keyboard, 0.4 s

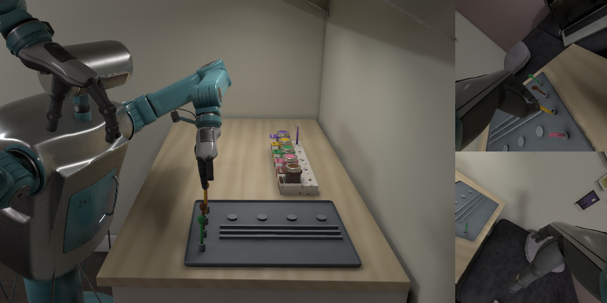R -233 205 643, 0 100 0, 94 0 -34, 96, tips 15 -12 123, 21 106 124, 4 106 125. L -57 448 955, 0 100 0, -10 0 99, 0, tips 15 -38 124, 17 -52 126, 6 -44 68. Base. Camera 566, 0 36 93, 100 0 0

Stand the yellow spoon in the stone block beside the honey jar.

L> d38 r19 w54 q7 middle 0 0 -4
